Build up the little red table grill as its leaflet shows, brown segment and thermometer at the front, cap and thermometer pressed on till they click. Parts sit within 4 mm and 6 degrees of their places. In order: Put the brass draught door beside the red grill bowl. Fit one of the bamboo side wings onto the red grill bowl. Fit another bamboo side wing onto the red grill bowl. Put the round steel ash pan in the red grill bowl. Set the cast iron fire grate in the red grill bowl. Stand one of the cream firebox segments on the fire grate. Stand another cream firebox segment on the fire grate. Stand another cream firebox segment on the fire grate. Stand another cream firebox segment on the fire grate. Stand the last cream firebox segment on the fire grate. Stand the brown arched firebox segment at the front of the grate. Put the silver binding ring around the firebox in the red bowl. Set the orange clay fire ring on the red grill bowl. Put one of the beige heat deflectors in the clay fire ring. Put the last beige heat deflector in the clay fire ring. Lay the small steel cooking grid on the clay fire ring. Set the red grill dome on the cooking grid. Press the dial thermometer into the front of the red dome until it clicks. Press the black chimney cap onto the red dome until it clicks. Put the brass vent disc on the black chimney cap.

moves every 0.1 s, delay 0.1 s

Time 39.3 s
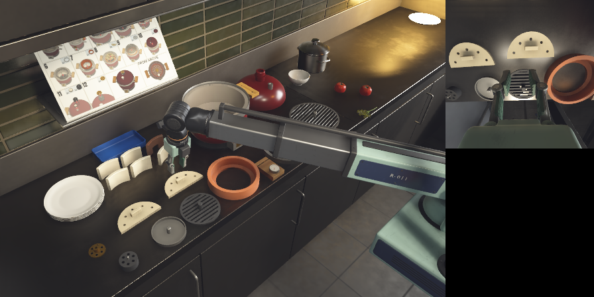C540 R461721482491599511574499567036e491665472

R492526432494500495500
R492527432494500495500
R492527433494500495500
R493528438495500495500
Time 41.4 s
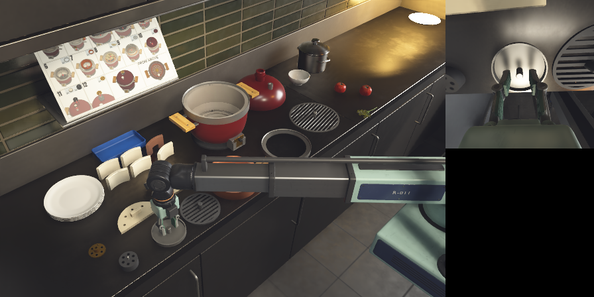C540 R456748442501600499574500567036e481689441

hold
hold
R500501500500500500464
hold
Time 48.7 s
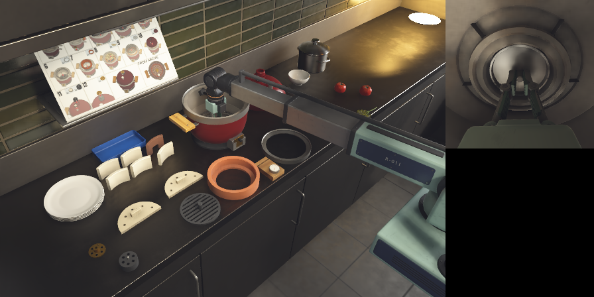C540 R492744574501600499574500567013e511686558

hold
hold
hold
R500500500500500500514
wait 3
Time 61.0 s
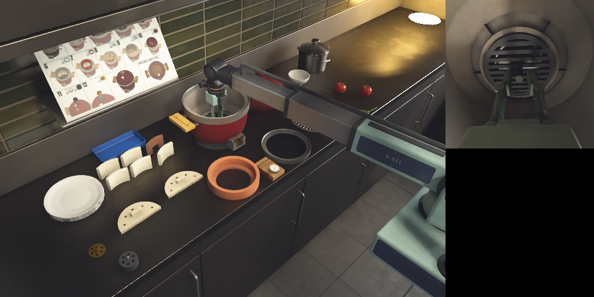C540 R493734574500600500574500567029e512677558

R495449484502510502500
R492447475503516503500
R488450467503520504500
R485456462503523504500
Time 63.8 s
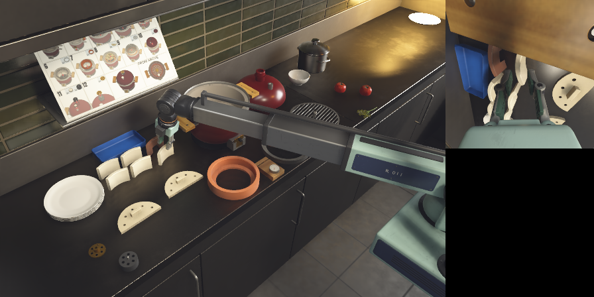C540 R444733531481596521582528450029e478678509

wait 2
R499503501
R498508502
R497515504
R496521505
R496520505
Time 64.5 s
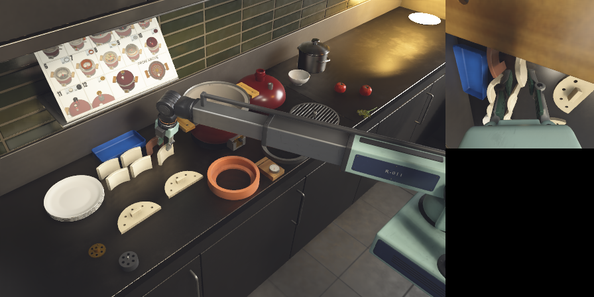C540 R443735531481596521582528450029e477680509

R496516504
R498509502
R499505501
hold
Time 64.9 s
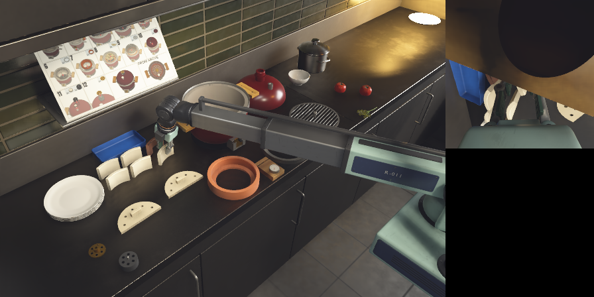C540 R442741533481596521582528450029e476686511

R500501500500500500471
hold
hold
hold
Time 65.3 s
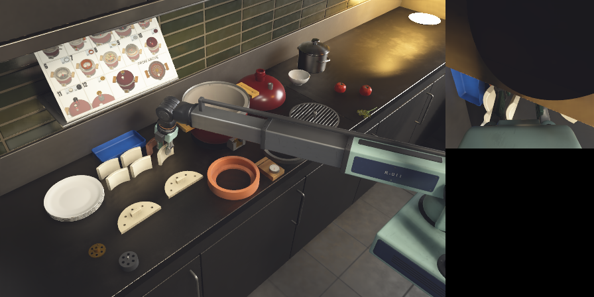C540 R442741533481596521582528450027e476686511

hold
hold
hold
R500499500
R501497500
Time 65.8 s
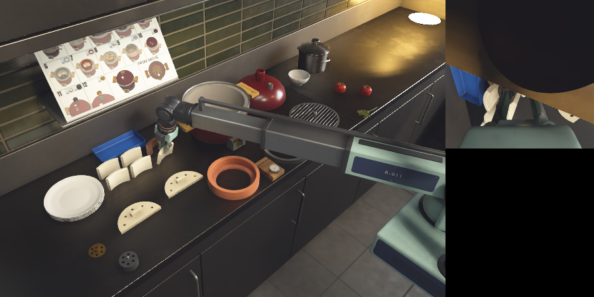C540 R442741533481596521582528450013e476686511

R501493499
R502490498
R502490498
R501493498
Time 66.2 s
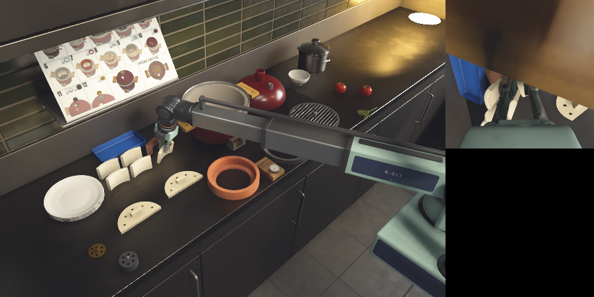C540 R443739532481596521582528450013e476684510

R501495499
hold
hold
hold
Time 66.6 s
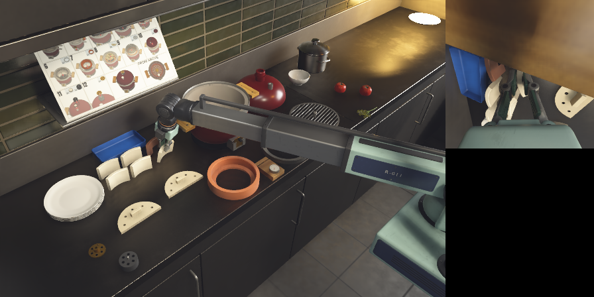C540 R443738532481596521582528450013e477683510

hold
R502493498
R504485495500499500500
R507471489500496499500
R510458483500491497500
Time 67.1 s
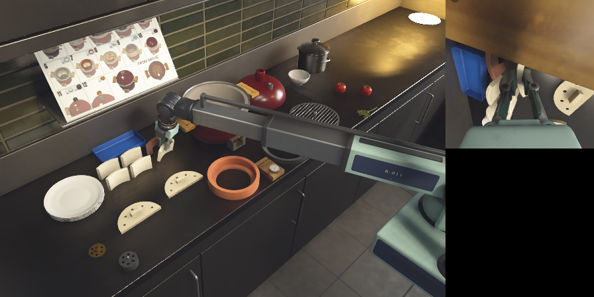C540 R444735531481596521582528450013e477681509

R513446479500484495500
R515438478501477494500
R518435484501470493500
R521435491501464492500
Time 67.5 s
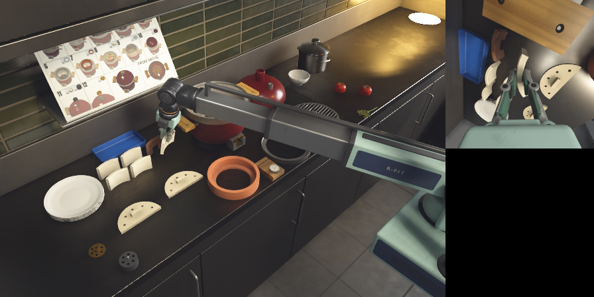C540 R448718525482597518591524467013e481667505

R525439504502459492500
R530445516502457492500
R534454529502456492500
R538463539502456493500
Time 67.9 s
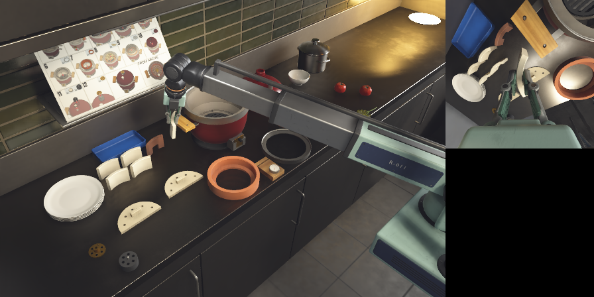C540 R458697528484598512598514517013e489645511

R541473547502456493500
R544482551501456494500
R545493553501457495500
R545503550500457496500
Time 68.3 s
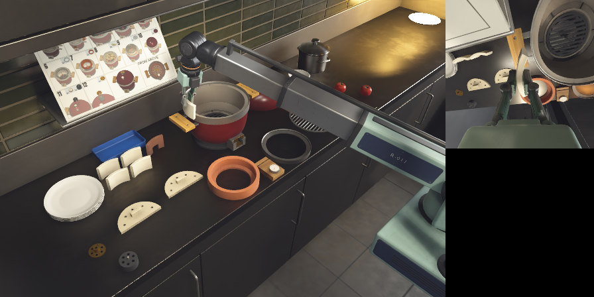C540 R469690541486599506582508556013e497639523

R542517539500458496500
R536528526500460497500
R527540511499466497500
R519548502499474498500
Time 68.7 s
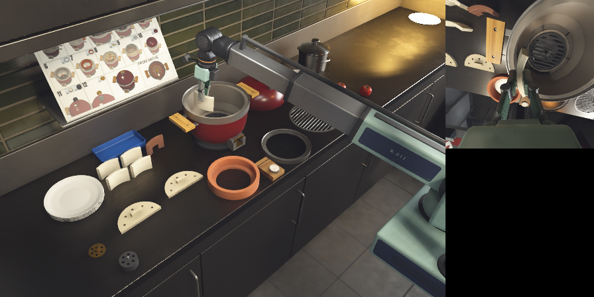C540 R483697554489599500545506589013e510645540

R511550497499483499500
R506546498
R503540499
R501534500
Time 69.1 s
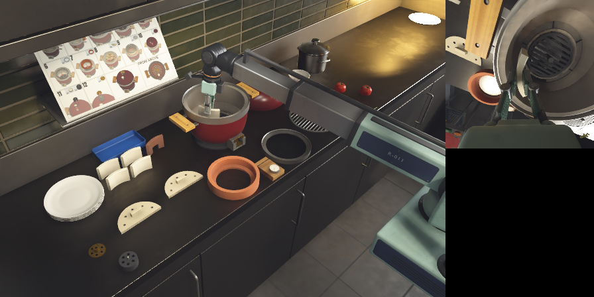C540 R486711553490599497532506595013e512656540

R500524500
R500515500
R500508500
hold
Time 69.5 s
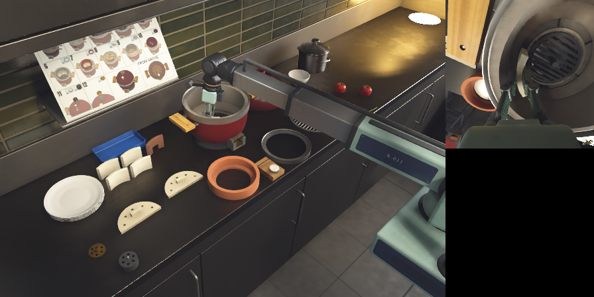C540 R486719553490599497531506595013e512664540

hold
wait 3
R500501500500500499500
R500503500
R500505500
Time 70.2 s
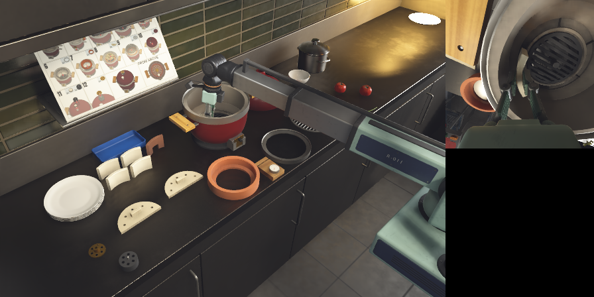C540 R486720553490599497531506595013e512665540

R500505500
R500506500
R500506500
R500507500
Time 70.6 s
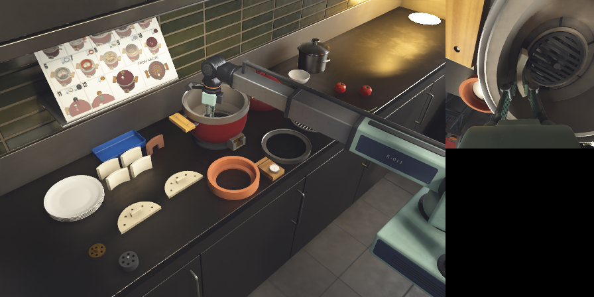C540 R486722553491600497531506595013e511667540

R500506500
R501506500
R501506500
R501507500
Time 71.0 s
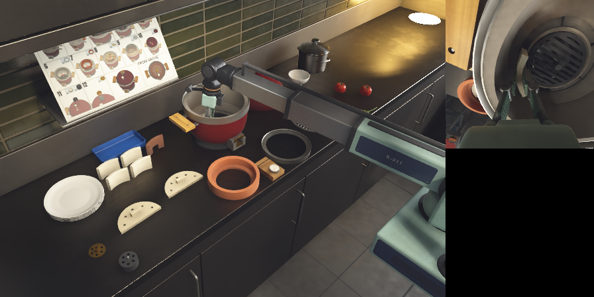C540 R486724553491600497531506595013e511668540

R500507500
R500506500
R500506500
R500506500
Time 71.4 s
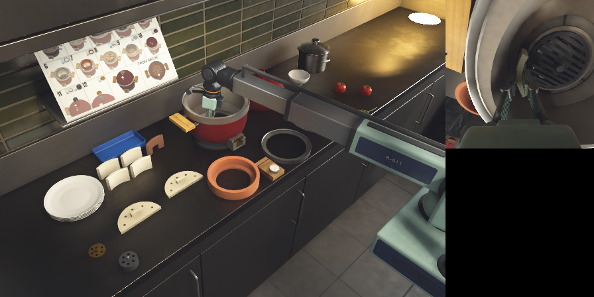C540 R486726553491600497531506595013e512670540

R500506500
R500506500
R500505499
hold
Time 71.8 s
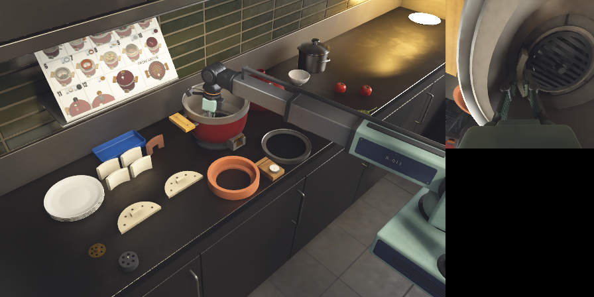C540 R486728553491600497531506595013e512672540

hold
R500500500
hold
hold
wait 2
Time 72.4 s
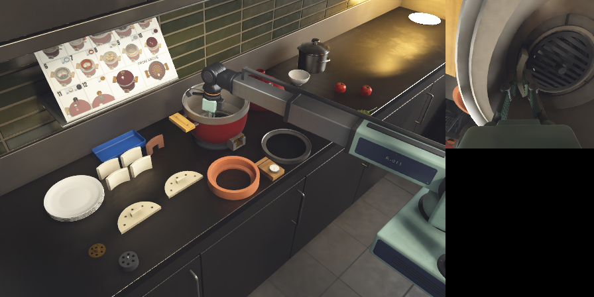C540 R486728553491600497531505595013e512672540

hold
R500500500500500500510
R500500500500500500507
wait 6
R500496500
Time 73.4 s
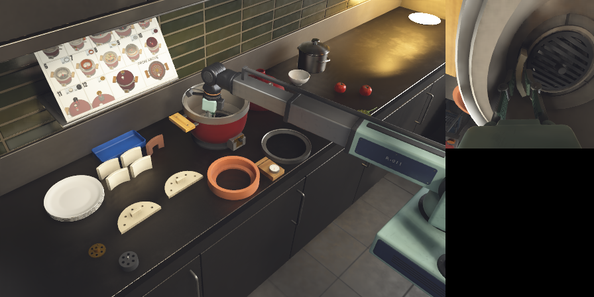C540 R486728553491600497531506595020e512672540

R500489501
R500478501
R501467502
R500457501
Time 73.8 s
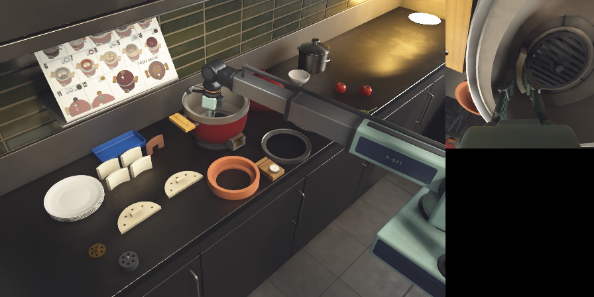C540 R486724553491600497531506595020e512670540

R499452500501498501500
R494452493503494501500
R488456483505488502500
R479465473507483502500
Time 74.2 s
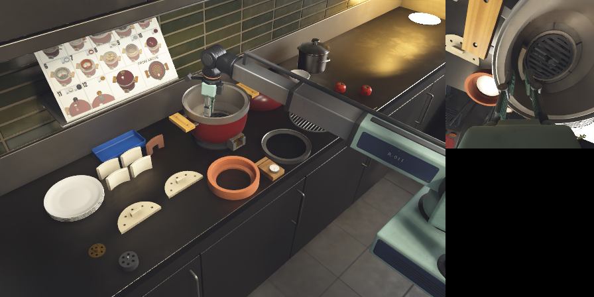C540 R485707552490599499526503596020e511654538

R472476466509480503500
R464488462510478503500
R459499461510477502500
R454507460510476501510
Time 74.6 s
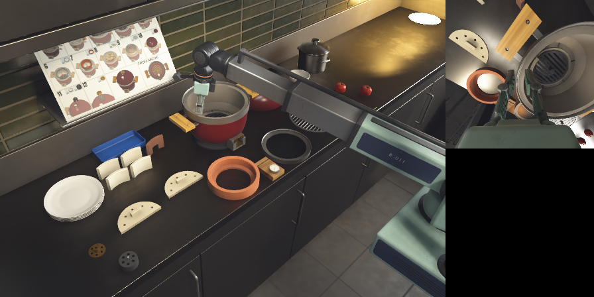C540 R475701540486599507503494600020e504649524

R451514461510476501500
R448519461510476501500
R446523463510477500500
R445526465510477500500
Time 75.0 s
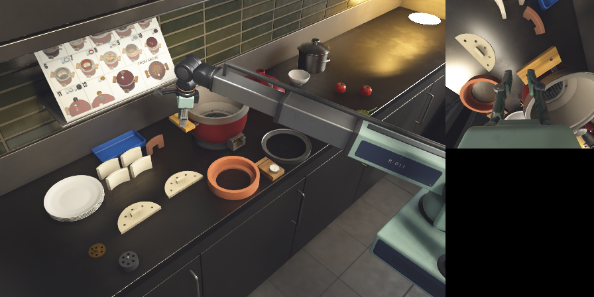C540 R460706529483598513479484597030e494653513

R444530467510477499500
R444534468511477499500
R443536470511477499500
R446538473511479499500
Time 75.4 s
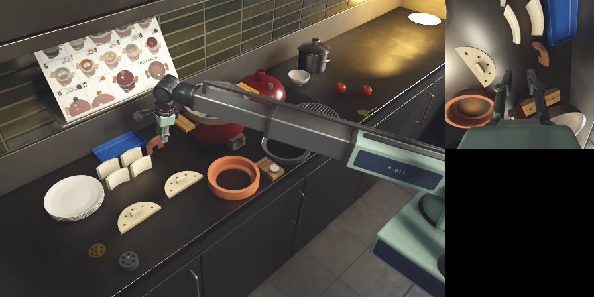C540 R442716519480596519455474586030e479661500

R450539478510482500500
R460537485508486500500
R472532492506491500500
R484524498
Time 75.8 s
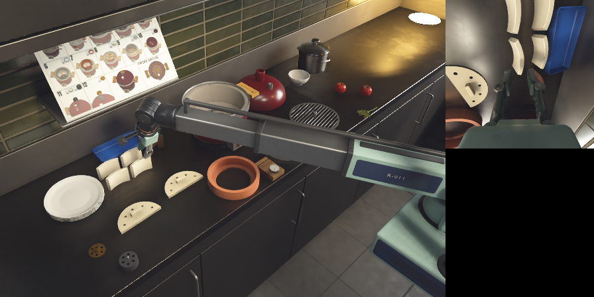C540 R427728512477594525440466572030e465674491

R492516500
hold
R499504501
hold
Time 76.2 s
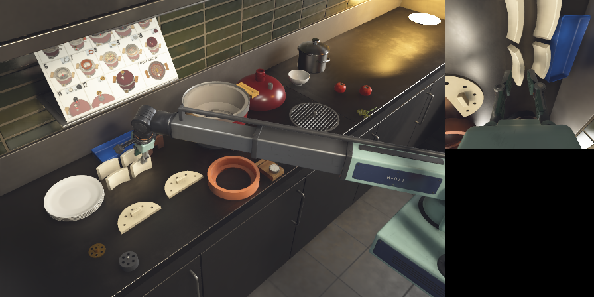C540 R424733511476593527438464569030e462680489

hold
hold
R499504501
R498508503
R496515505500499500500
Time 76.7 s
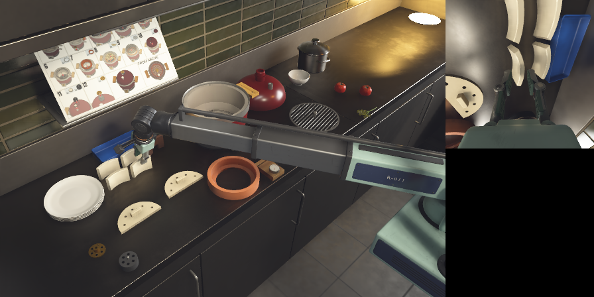C540 R424734512476593527438464570030e461680489

R495519506
R496519506
R496515505
R498510503
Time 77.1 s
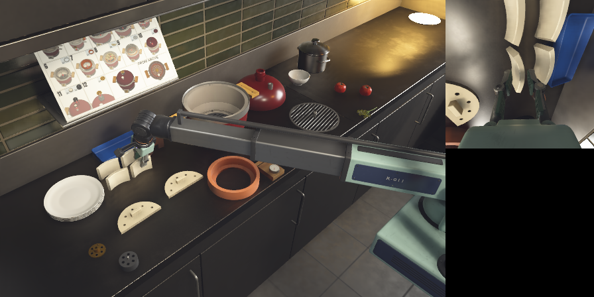C540 R422739514476593526437464569030e460685491

hold
hold
hold
R500500500500500500470
hold
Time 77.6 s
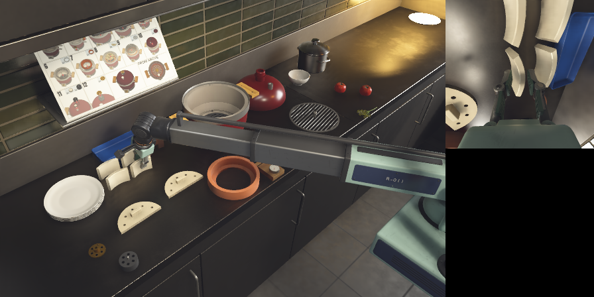C540 R422741514476593526437464569030e460687492

hold
hold
hold
hold
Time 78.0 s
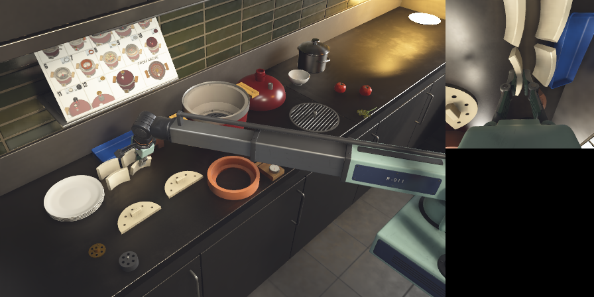C540 R422741514476593526437464569013e460687492

R500501500
R500499499
R501497499
R502493498
R502491497
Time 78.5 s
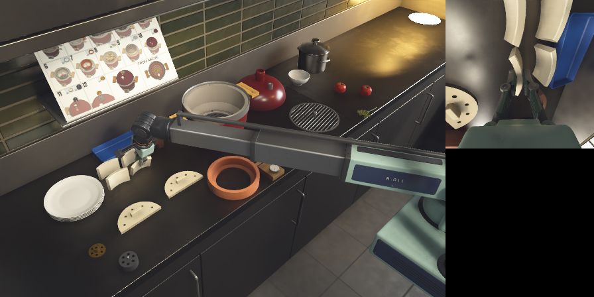C540 R422740514476593526437464569013e460687492

R502491497
R501494498
hold
hold
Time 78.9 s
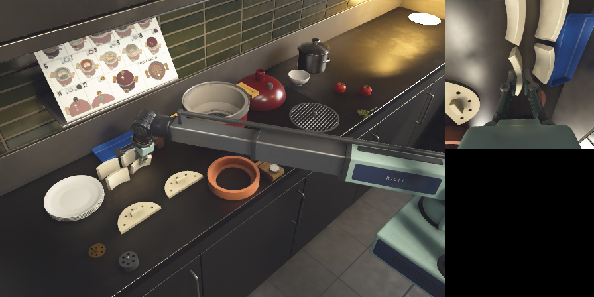C540 R423738513476593526437464569013e461684491

hold
hold
R503493499500501500500
R508486497499503500500
R516475497497507501500
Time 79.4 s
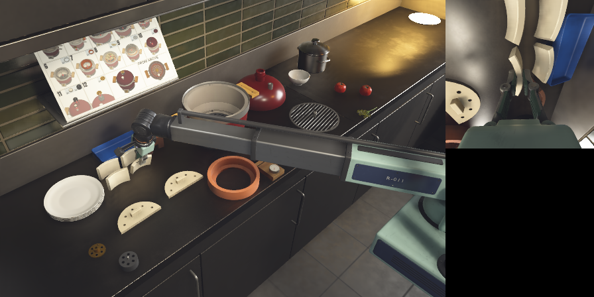C540 R424736513476593526438464570013e461683491

R525465499495512501500
R535457504493519502500
R542451509491525503500
R547448513490529503500
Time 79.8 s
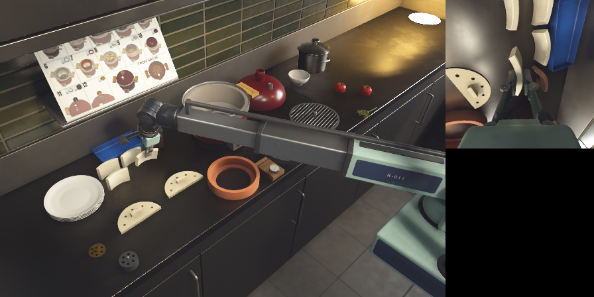C540 R433724513479595524452468582013e469671492

R549448516489532503500
R549449519489533503500
R549450521489535503500
R550452525490535502500
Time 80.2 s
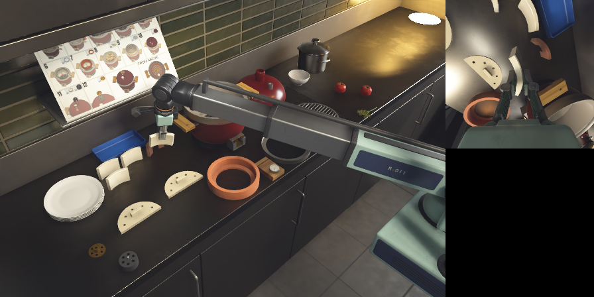C540 R449707519483597519487478597013e482655499

R551454528490536502500
R551460533491537501500
R552466537491537501500
R552474543491537500500
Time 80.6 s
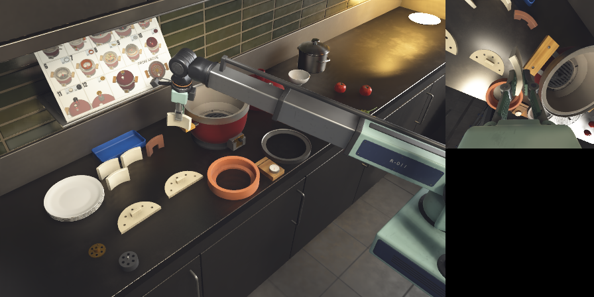C540 R463695528487598515522488597013e491645507

R552481548492536500500
R551489551493535500500
R551496552494534499500
R550504553494533499500
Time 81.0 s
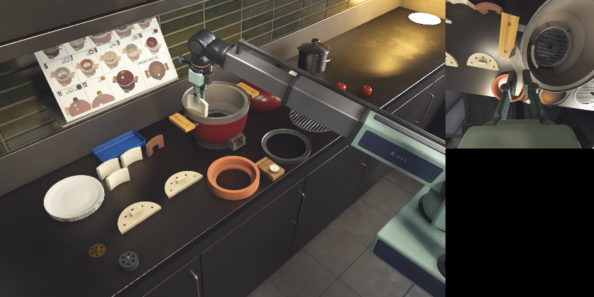C540 R482689545493599510562497578013e507638527

R550509553494532498500
R549515552495531498500
R549520551495530497500
R548526549496530497500
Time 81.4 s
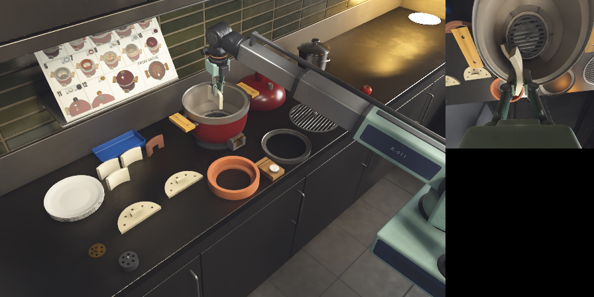C540 R496692560497600506583500555013e516640540

R546530546496528497500
R539534539497524497500
R531536530498519497500
R519537519499512498500
